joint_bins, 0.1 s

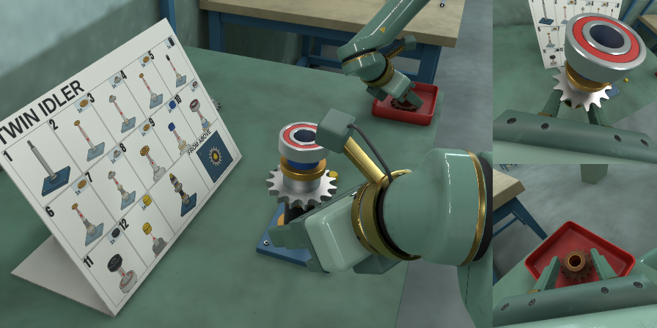R joints 100 65 -131 100 -140 125 138, 292 -493 28, -62 -45 -64, -59 81 0, 58. L joints 43 38 -11 123 100 -106 -149, 521 197 243, 53 -55 -65, -72 -70 0, 42. Torso joints 289. Base. Camera 529 591 610, 10 -80 -60, -99 -12 0

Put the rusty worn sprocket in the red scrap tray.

131 128 127 130 128 130 127 134 128 128 128 128 128 128 128 75 128 128 128 128
